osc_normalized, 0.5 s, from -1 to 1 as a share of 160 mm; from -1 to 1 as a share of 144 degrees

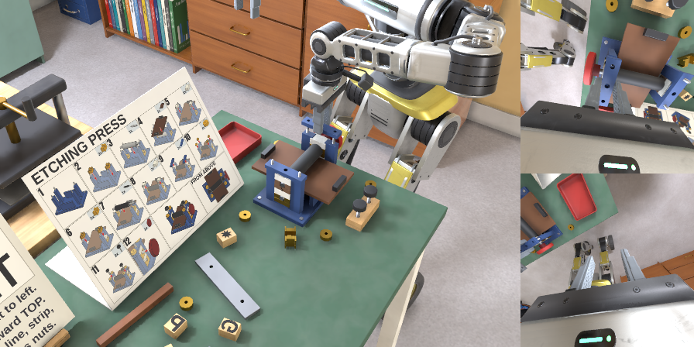R 323 -209 1142, 0 1 -100, -1 -100 -1, 48. L 349 77 982, 0 0 -100, 97 25 0, 21. Base. Camera 1111 743 1761, -48 -55 -68, -75 66 0

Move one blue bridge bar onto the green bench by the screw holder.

[0.000, 0.000, 0.000, 0.000, 0.000, 0.000, 0.13, -0.186, 0.536, 0.004, 0.000, 0.000, 0.000, 1.00, 0.000, 0.000, 0.000]
